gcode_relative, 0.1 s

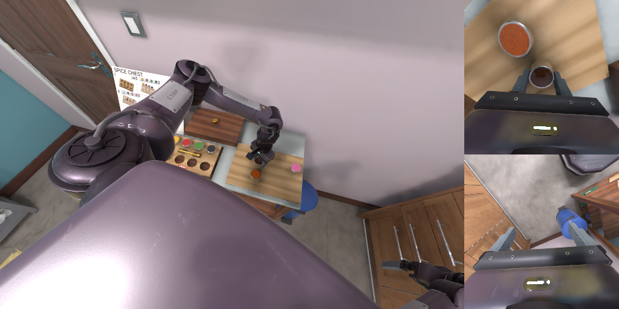R 395 -430 103, 0 0 -100, 0 100 0, 110. L 482 183 42, 0 0 -100, 23 97 0, 49. Base. Head 40 58. Camera 108 44 723, 40 34 -85, 64 -77 0

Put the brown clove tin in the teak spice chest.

T2 G91 G1 X-0.3 Y0.0 Z9.1 A0.0 B0.0 C0.0 S40.6
